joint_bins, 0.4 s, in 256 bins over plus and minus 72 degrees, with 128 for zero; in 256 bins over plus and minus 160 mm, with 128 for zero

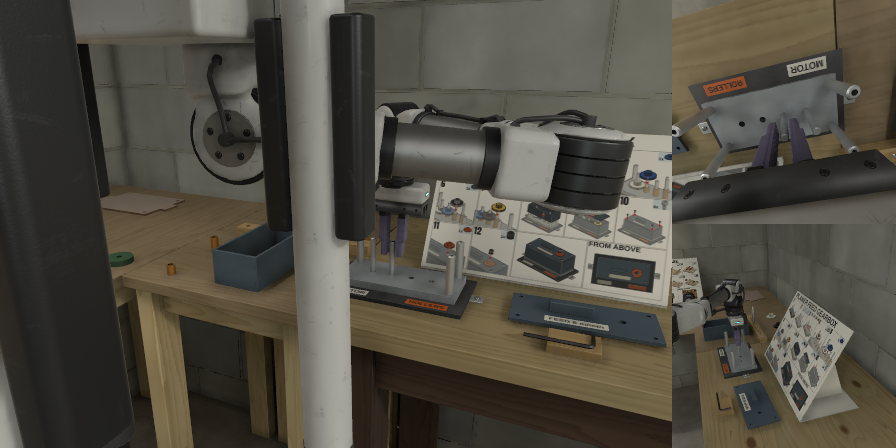R joints 80 85 -92 136 86 -92 55, 569 -66 73, 0 1 -100, -1 100 1, 17. Torso joints 639. Base. Camera -257 -343 399, 86 41 -31, 42 -91 -1

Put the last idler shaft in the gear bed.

127 131 136 128 136 124 130 60 128 128 128 128
